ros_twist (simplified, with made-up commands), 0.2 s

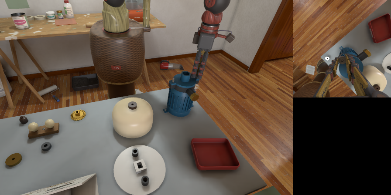R 524 399 202, -1 0 -100, 94 -35 -1, 25. Base. Camera 1147 142 583, -76 5 -64, 4 100 3

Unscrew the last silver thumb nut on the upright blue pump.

twist: {linear: {x: 0.001, y: -0.002, z: 0.000}, angular: {x: 0.00, y: -0.01, z: 0.52}}
gripper: {position: 0.021}
cmd_vel: {linear: {x: 0.000, y: 0.000}, angular: {z: 0.00}}
